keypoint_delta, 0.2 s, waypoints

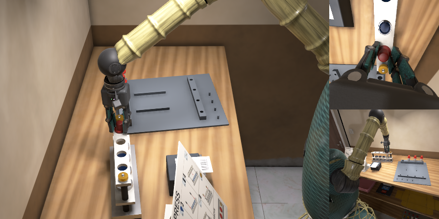R -163 912 1182, 2 100 -2, -99 2 14, 33. Base. Camera 1088, -1 59 81, 100 2 0

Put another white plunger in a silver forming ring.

R501492500
